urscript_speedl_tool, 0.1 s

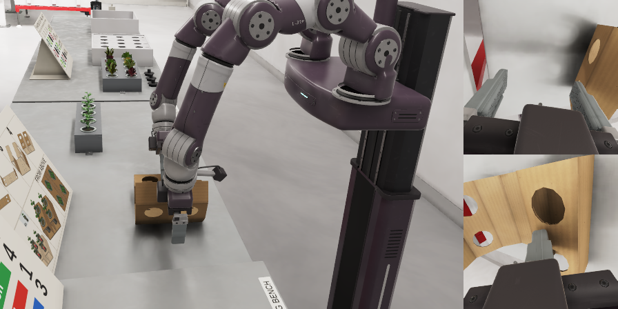R -143 632 1284, 12 82 -56, -16 58 80, 0. L -85 594 986, -6 94 32, -17 -33 93, 94. Base. Camera 704, 3 39 92, 100 -7 0

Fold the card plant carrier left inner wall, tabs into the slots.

speedl(in_tool([0.000, 0.000, 0.000, 0.00, 0.00, 0.00]), a=5) # right
rq_move(255) # right
speedl(in_tool([0.000, 0.119, 0.155, -0.48, -0.03, -0.01]), a=5) # left
rq_move(0) # left
set_base([0.000, 0.000, 0.00])
